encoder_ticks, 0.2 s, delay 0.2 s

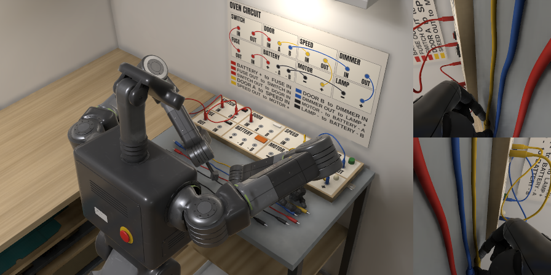R joints 104 19 -135 120 43 -108 89, 435 -238 11, 5 -82 -57, 100 4 3, 4, tips 14 33 124, 15 61 125, 7 43 74, -10 40 66, -21 39 59. L joints 102 18 -132 117 47 -111 90, 430 233 11, -2 82 -57, -100 -4 -3, 5, tips 14 -33 124, 16 -61 125, 7 -43 74, -10 -40 66, -21 -39 60. Torso joints 224. Base. Camera -477 -747 1186, 54 53 -65, 67 -74 -5
3231,2267,517,3409,2543,819,3057,4,14,33,124,15,61,125,7,43,74,-10,40,66,-21,39,59,3212,2258,550,3382,2588,787,3071,5,14,-33,124,16,-61,125,7,-43,74,-10,-40,66,-21,-39,60,224,0,0,2048

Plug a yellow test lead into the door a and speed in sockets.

3231,2268,517,3409,2543,821,3057,0,15,39,124,16,53,126,7,43,74,-10,40,66,-21,39,59,3212,2259,549,3382,2587,789,3071,0,15,-38,125,16,-54,126,7,-43,74,-10,-40,66,-21,-39,60,224,0,0,2048
